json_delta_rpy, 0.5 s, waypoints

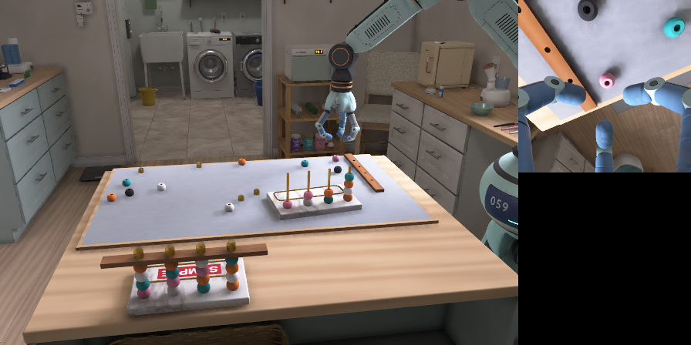R 371 -397 86, 1 0 -100, 25 -97 0, 40, tips 0 -28 132, 24 14 133, -24 14 133. Base. Camera 1140 684 516, -39 -84 -38, -91 43 -1

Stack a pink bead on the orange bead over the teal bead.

{"arm": {"position": {"x": -2.8, "y": -10.7, "z": -75.6}, "rotation": {"roll": -0.6, "pitch": 0.1, "yaw": -0.9}, "grip": 0.29, "thumb": {"thumb_x": 0.0, "thumb_y": -0.2, "thumb_z": -0.1}, "index": {"index_x": 0.1, "index_y": 0.0, "index_z": -0.1}, "middle": {"middle_x": -0.7, "middle_y": -0.7, "middle_z": 0.1}}, "base": {"forward": 0.0, "left": 0.2, "turn_left": 0.0}}
